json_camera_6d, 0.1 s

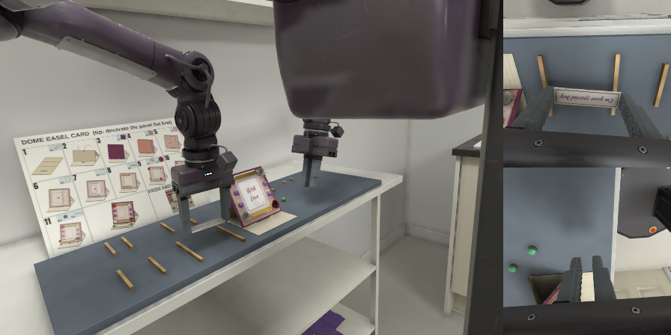R 151 40 786, -12 99 7, 66 13 -74, 12. L -91 108 612, 3 95 31, -82 20 -53, 75. Base. Camera 1221, -8 -97 -24
{"right": {"position": [0.151, 0.040, 0.786], "rotation": [0.741, 0.039, 0.670, 0.661, 0.131, -0.739], "gripper": 0.012}, "left": {"position": [-0.091, 0.108, 0.612], "rotation": [0.569, 0.235, -0.788, -0.822, 0.198, -0.534], "gripper": 0.075}, "base": [0.000, 0.000, 0.000]}

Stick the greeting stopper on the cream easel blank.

{"right": {"position": [0.151, 0.040, 0.786], "rotation": [0.741, 0.040, 0.670, 0.661, 0.132, -0.739], "gripper": 0.012}, "left": {"position": [-0.036, 0.098, 0.632], "rotation": [0.646, 0.210, -0.734, -0.763, 0.219, -0.608], "gripper": 0.072}, "base": [0.000, 0.000, 0.000]}
